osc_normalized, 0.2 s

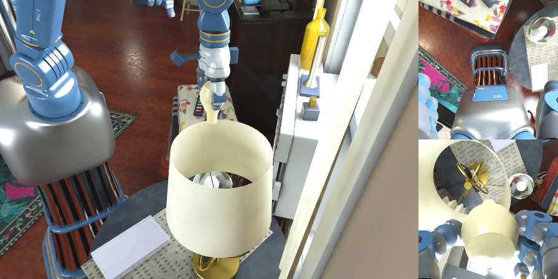R 337 -533 635, 0 1 -100, 33 94 1, 50, tips 0 -37 115, 16 36 117, -16 36 117. L 447 -6 668, 0 0 -100, 0 -100 0, 115, tips 0 72 116, 15 -71 117, -15 -71 117. Camera 21 -1048 1001, 39 66 -64, 86 -50 1

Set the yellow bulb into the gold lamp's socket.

[-0.046, -0.210, -0.254, -0.003, -0.008, 0.431, 0.38, 0.000, 0.000, 0.000, 0.000, 0.000, 0.000, 0.000, 0.000, 0.000, 0.000, 0.000, 0.000, 0.000, 0.000, 0.000, -1.00, 0.000, 0.000, 0.000, 0.000, 0.000, 0.000, 0.000, 0.000, 0.000]
